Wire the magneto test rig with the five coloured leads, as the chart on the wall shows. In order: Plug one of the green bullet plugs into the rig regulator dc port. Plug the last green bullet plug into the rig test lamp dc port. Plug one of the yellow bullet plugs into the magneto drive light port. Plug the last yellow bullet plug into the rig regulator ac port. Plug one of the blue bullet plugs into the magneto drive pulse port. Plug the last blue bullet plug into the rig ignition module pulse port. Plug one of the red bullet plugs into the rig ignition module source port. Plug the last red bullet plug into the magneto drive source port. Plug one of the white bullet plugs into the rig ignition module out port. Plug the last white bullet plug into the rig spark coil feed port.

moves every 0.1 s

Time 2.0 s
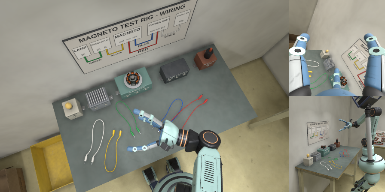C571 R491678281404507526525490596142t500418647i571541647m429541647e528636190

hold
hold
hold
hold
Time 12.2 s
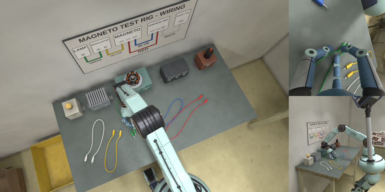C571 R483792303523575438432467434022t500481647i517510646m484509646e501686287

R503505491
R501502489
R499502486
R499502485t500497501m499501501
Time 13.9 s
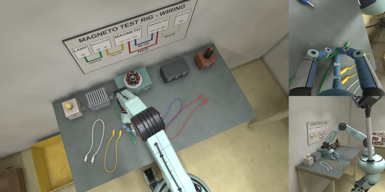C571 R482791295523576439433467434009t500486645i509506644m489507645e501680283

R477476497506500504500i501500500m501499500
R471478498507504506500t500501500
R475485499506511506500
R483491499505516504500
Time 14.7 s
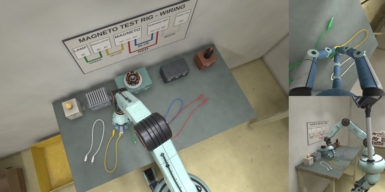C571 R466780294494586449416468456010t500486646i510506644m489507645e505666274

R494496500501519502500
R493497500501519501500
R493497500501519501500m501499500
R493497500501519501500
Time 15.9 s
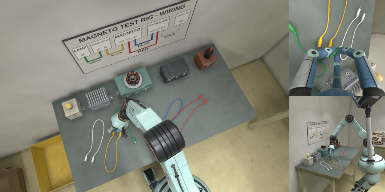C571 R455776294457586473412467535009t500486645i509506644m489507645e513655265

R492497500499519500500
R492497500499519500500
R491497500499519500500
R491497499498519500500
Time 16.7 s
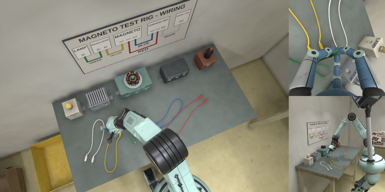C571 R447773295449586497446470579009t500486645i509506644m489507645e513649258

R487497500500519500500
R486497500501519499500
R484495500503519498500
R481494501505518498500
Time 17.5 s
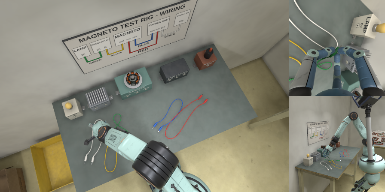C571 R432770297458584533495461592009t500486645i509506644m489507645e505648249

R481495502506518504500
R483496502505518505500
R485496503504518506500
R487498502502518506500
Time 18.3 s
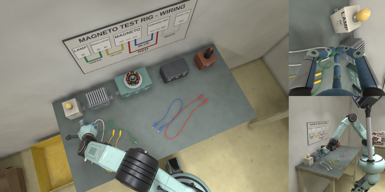C571 R419767300471575559549459577009t500486645i509506644m489507645e492654245

R477498509501514508500
R473498513502511508500
R477500514502507505500
R484501513501503503500
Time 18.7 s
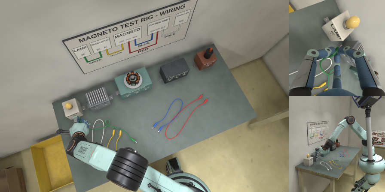C571 R409767305474572565566464566009t500486645i509506644m489507645e485660245

R492501509
hold
hold
hold
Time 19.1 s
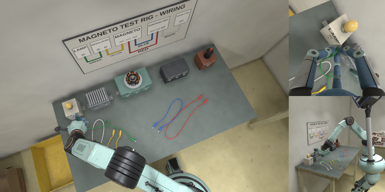C571 R407767307474571565567465566009t500486645i509506644m489507645e483662246

R497499506
R494498513
R493500517
R492502517
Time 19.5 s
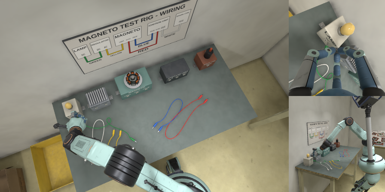C571 R406766311474571565567465566008t500487645i509506644m490506645e483663248

R493504514
R495506511t500498501i503501502m498501501
R498507506t500500501i500499500m501499500
R499506502t500501500i499499500
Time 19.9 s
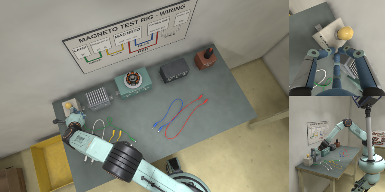C571 R403769317474571565567465566009t500487646i511506645m490506645e481667251

R500505500t500500499i500500499m501500500
R500505499t500497500i503502501m497502501
R501504498t500495502i505503502m494503502
R501503498t500495502i505503502m494503502
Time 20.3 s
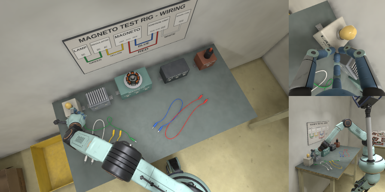C571 R403771316474571565567465566011t500486645i512507645m489507645e480668251

R500503499t500495502m494503502
R500504499
Rt500499500m495502502
Rm495501502
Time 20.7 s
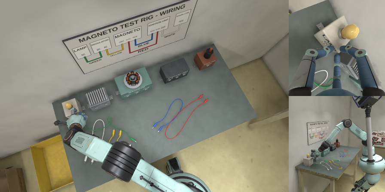C571 R403772315474571565567465566019t500482647i515508646m486509646e480668251

Rm499500500
Rm501499499
R500500500502500501500i499500500m502499499
R501501500508501503500t500505498i494497497m507496497
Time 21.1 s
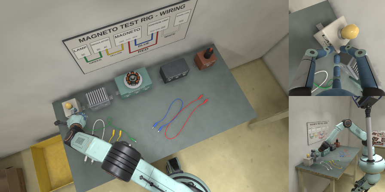C571 R404772316473569567567464564019t500482646i515509646m485509646e480668251

R501503500512500505500t500501500i499500500m501500500
R499502499509500504500t500506497i492496496m508496496
Rt500505498i493496497m507496497
R499500501501500500500t500503499i496497498m505497498
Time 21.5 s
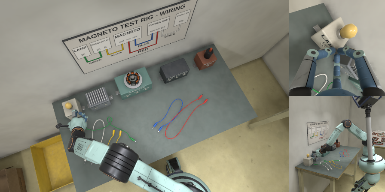C571 R404772316470560574569460560008t500488644i507505643m487507645e478670250

hold
hold
R499500501
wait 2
R499499501
hold
R499497501
R500496499
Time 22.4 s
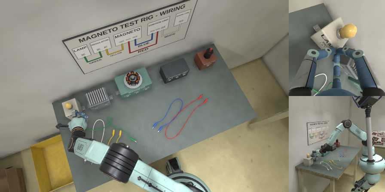C571 R404772316470560574569460560008t500487645i507504643m487507646e478669250

R506495490
R516496481501500500500t500502500i499500500m504498498
R531498478505500502500t500503499i498499499m504498498
R544504483509500504500t500501502i502501504m499500503
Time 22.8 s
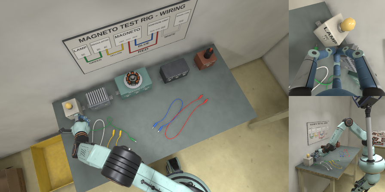C571 R408770310470559575569459560003t500489644i507504643m492505644e481664247

R548512495513500505500t500500502
R545519507515501506500t500501502i501501503m500500503
R535528515515501506500t500504501i497498501m503499501
R521528516512500504500t500504500i495498500m505498500
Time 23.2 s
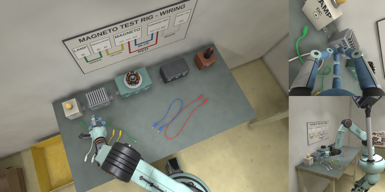C571 R429777310465538586573454550003t500491647i509505647m492505647e478670252

R509517510506500502500t500505500i495497500m505497500
Rt500506497i492495495m508495495
Rt500505498i494496496m506496496
R499499498500499500500m506496496
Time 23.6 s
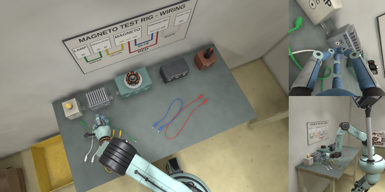C571 R432781313464533587574453548000t500493647i506504647m494504647e476676255

R495496493498497499500t500500499i498499498m502499498
R492494488497494498500t500493499i506503499m494503499
R490496487495489497500t500489499i510506499m490506499
R489499488493486497500t500490500
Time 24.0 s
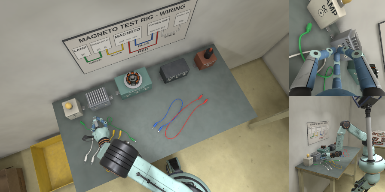C571 R428780308457538582568454557009t500487646i510506646m490506646e478672254

R488501490492485496500
R487502490493484495500m497502501
R488503490493484495500t500499500
R487504491493484494500
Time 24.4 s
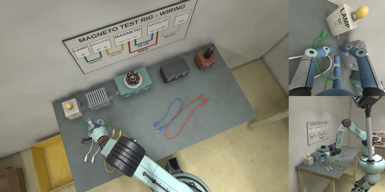C571 R422781303443549566549456575022t500481647i517510646m483510647e484667255

R487505493494485494500
R488506494495487495500
R488509495496492497500
R489511496498495498500
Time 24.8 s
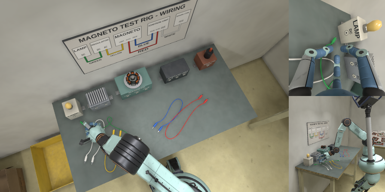C571 R417783300437557552533459585023t500481646i517510646m483510647e485666257

R493507498
R498502500
hold
hold
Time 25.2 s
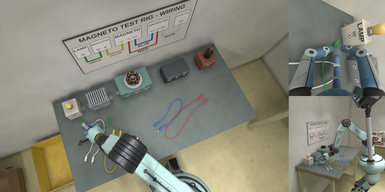C571 R415786299436558550530459586023t500481646i517510646m483510647e484668257

R493502505
R486504510
R484506512
R485508511
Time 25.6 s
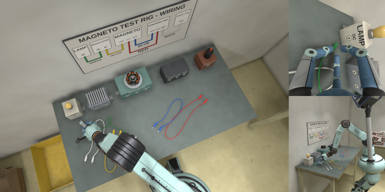C571 R410788303436558550530459586023t500481646i517510646m483510647e482671259

R488511508
R491512506t500503500i497498500m503498500
R495509503t500503499i497498499m505497498
R499505501t500504500i497498500m504497499
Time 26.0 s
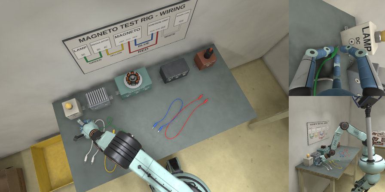C571 R406792306436558550530459586018t500484646i515509646m486509647e479676260

R500503500t500503501i497498501m504497500
R501503500t500498501m499500501
Rt500496501i496498500
Rt500501500i497498498m503497498
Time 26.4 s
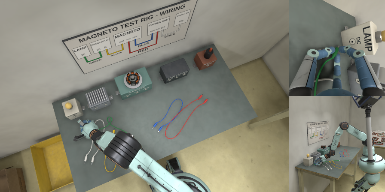C571 R406792306435558550530459586013t500486645i512507647m488508647e479676261

Rt500503499i496498497m505496497
hold
Rm505495497
hold
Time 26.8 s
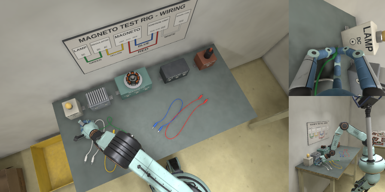C571 R406792306435558550530459586008t500487645i508505644m489509646e479676261

hold
R500500500
R501497499
R503487493
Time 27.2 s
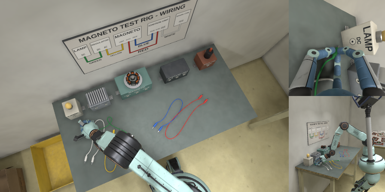C571 R406792306436558550530459586008t500486645i508505644m489508646e480676260

R505478487499502499500i501500500m501496499
R506473485498509498500
R506473487497515497500
R504473489497517496500m501496499
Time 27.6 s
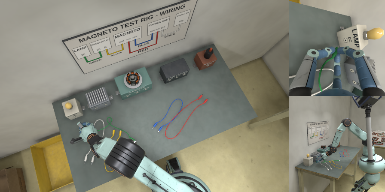C571 R409781300443561555539461583009t500486646i509505644m489508646e483666252

R503473492496518496500
R501473496496518496500
R499474501496518497500t500503499i499500500m503495498
R496478509495517497500i498500500
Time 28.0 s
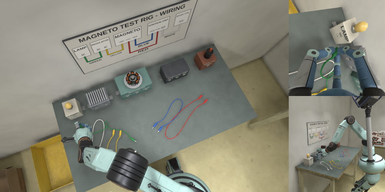C571 R410770299462567564558463573009t500486646i509505644m488508646e485659245

R493483516496515497500t500504499
R492492519497509498500t500503499i499500500m502496498
R493499518499504500500i501500501m501496499
R496501512
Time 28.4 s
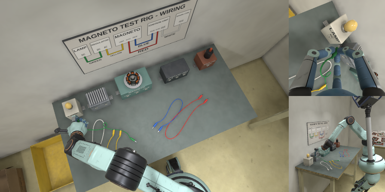C571 R407766306473571566567465565009t500486646i508505644m488507646e484661246

R498500504500500500500i501500500
Rm502496498
hold
hold
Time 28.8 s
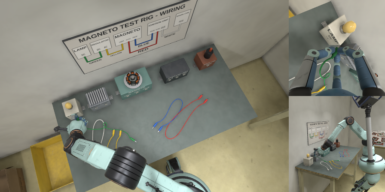C571 R407766307473571566567465565009t500486646i509505644m488507646e484661246

R497500506
R494501513
R493502517
R493503517
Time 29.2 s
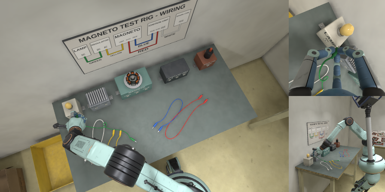C571 R405766312474571566567465565009t500486646i509505644m488507646e483663248

R494506513
R496508510
R498508506
R499506502t500502499m502497499
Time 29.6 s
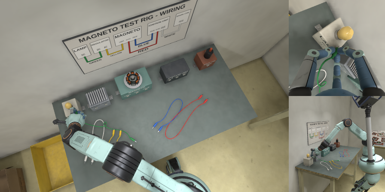C571 R403769317474571566567465565009t500486646i509505644m488507646e481667251

R500505499t500501500m501499500
R500504499t500499500i501501500m499501500
R500504499t500497500i502501500m498501500
R501505498
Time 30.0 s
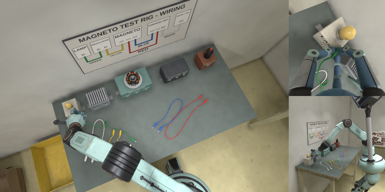C571 R403770316473571566567465565010t500486646i509505644m488509646e480668251

R501505498t500498500
hold
R500503499
hold
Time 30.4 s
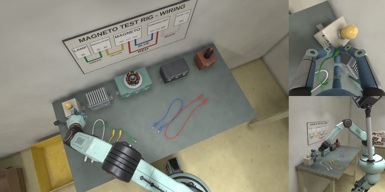C571 R403771315473570566567465565016t500484646i513508645m486509646e480668251

R500503500i497498499
Ri496498499
R501503500501500500500t500499501i501500501m500499500
R501505501507500502500t500503499i497498499m505496498
R501506501512500505500t500505498i495497498m506496497
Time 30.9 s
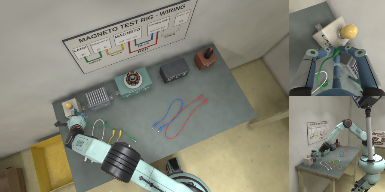C571 R404772316472565571568462562015t500485646i514508646m487507646e479668250

R500504500509500504500t500504498
hold
hold
hold
hold
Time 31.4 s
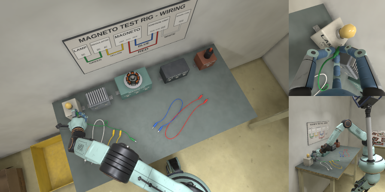C571 R404772315470560574569460560013t500486645i514508646m488507645e478669250

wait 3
R499500501
R499498500
R503497495
R510496485t500502499m506497497
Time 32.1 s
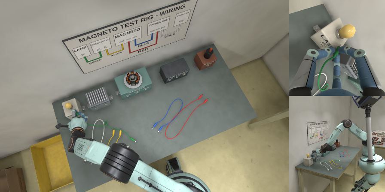C571 R404771315470560574569460560011t500486645i512506645m488506645e478668249

R523497479503500501500t500504498i495497497m506496497
R538500479508500503500t500505498i494497497m507496497
R546506489512501504500t500506497i493496496m507495496
R548515501514501506500t500507497i493496496m508495496
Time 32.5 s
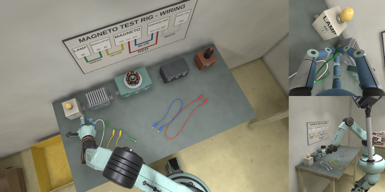C571 R419771307468551580571457556009t500487645i511506644m489506645e481664247

R540524511515500506500t500508497i492496496m509494495
R528531518514500505500t500508496i491495495m510493494
R516531519510500504500t500509496m511492494
R506526515505500502500t500510495i490494494m512491493
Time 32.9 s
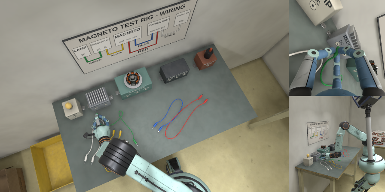C571 R431782314464533587574453548008t500487645i510506644m490506645e475677256

R502516508t500509496i491494495m510492494
R500506503m510492493
hold
R500501500t500509495i492495495
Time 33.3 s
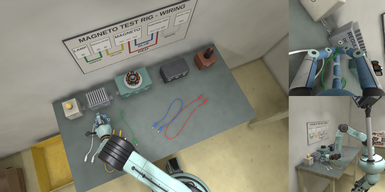C571 R432786316464531588574453547008t500487645i510505644m490506645e474682258

hold
R499500501498501499500
R498498504495502498500
R497498506493502498500
